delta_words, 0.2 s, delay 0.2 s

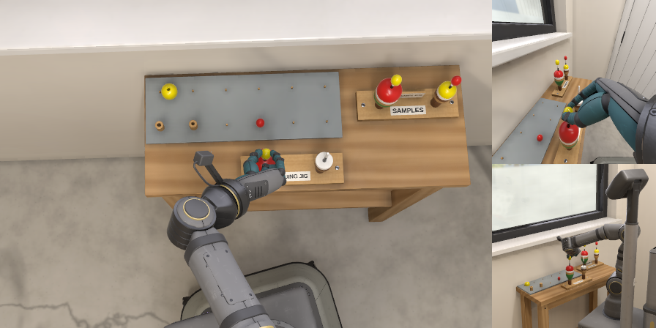R 28 1133 234, 5 73 69, 100 0 -7, 5, tips 13 26 105, 13 50 106, 6 37 55. Camera 1318, -1 98 19, 100 1 0

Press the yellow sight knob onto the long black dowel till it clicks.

R down 3 close 5t501508498i501492498m500500500
